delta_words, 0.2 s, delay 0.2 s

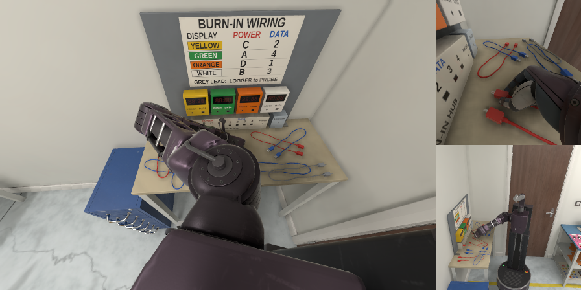R 117 594 485, 27 77 58, 91 0 -42, 4, tips 13 27 104, 14 50 105, 6 37 58, -9 34 52, -17 33 47. Base. Head -78 52. Camera 605, 0 79 61, 100 0 0

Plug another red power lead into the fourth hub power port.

R left 1 up 48 tipaway 0 close 4t500509498i500490497m500500497r500500497l500500498
